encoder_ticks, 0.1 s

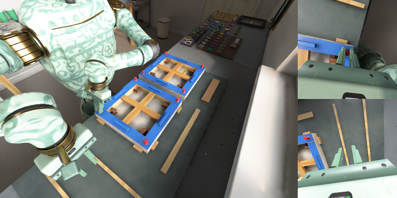R joints 121 66 -106 105 120 -97 68, 526 -362 158, 21 -1 -98, 1 -100 2, 27. L joints 83 -10 -84 98 101 -102 47, 331 -180 68, 0 -28 -96, -100 1 0, 13. Torso joints 255. Base. Camera 720 -350 562, -36 54 -76, 82 57 1
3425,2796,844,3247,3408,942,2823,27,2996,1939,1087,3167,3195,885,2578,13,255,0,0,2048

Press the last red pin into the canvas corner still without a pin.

3426,2797,844,3247,3408,941,2824,27,3001,1936,1085,3164,3203,882,2581,29,255,0,0,2048
